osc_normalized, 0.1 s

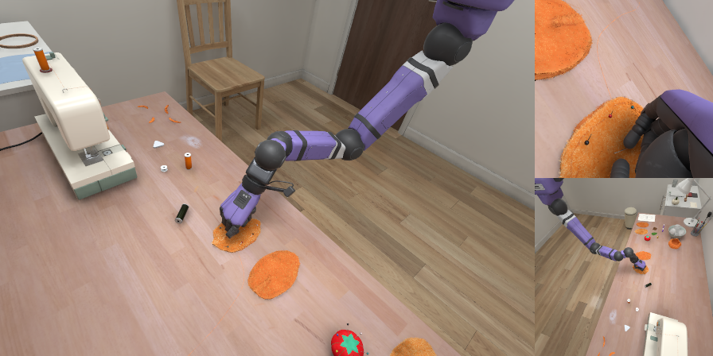R 589 -209 6, -9 -13 -99, 99 4 -9, 1, tips 18 33 104, 18 63 105, 6 36 87, -9 32 78, -18 32 70. Base. Camera 993 117 688, -62 -40 -68, -61 78 10

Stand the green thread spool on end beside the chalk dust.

[0.006, -0.022, 0.065, 0.018, -0.017, -0.034, 0.98, 0.000, 0.000, 0.000, 0.000, 0.000, 0.000, 0.000, 0.000, 0.000, 0.000, 0.000, 0.000, 0.000, 0.000, 0.000, 0.000, 0.000, 0.000]
